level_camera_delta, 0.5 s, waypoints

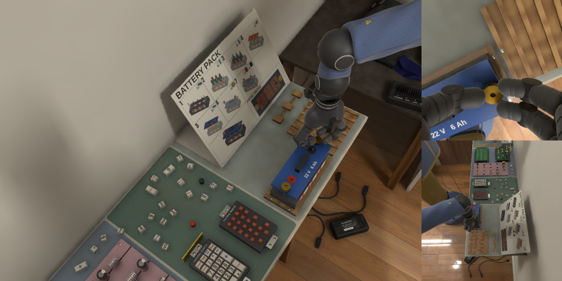R 221 996 634, 0 100 0, 92 0 40, 13, tips 0 -19 158, 15 16 160, -15 17 160. Base. Camera 1092, -8 83 55, 100 9 0

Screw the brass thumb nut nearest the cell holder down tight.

R499501502500610500487t500505497i500495498m500494498 B500500500
